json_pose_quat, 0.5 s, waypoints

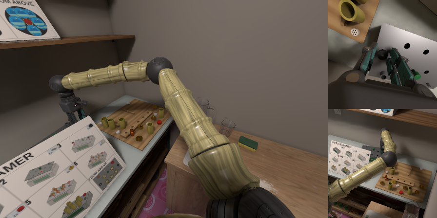R 847 16 117, -1 1 -100, -59 81 1, 36. Base. Camera 121 -53 570, 66 -50 -56, -60 -80 0
{"arm": {"position": [0.847, 0.016, 0.117], "rotation": [0.002, 0.308, -0.951, -0.004], "gripper": 0.036}, "base": [0.000, 0.000, 0.000]}

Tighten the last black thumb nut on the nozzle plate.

{"arm": {"rotation": [0.002, 0.308, -0.951, -0.005], "gripper": 0.018}}
